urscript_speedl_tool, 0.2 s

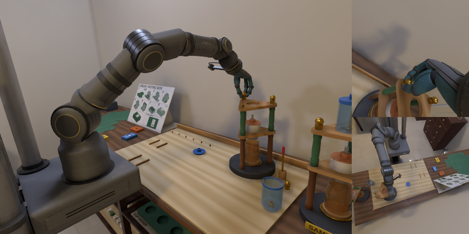R 255 192 850, 7 100 0, 88 -6 47, 9, tips 13 27 104, 18 48 105, 4 49 105. Base. Camera 492, -2 30 95, 100 8 0

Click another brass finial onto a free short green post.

speedl(in_tool([0.001, 0.000, 0.011, 0.00, 0.00, 0.00]), a=5)
rq_move(255)
set_thumb([0.000, 0.000, 0.000])
set_index([0.000, 0.000, 0.000])
set_middle([0.000, 0.000, 0.000])
set_base([0.000, 0.000, 0.00])
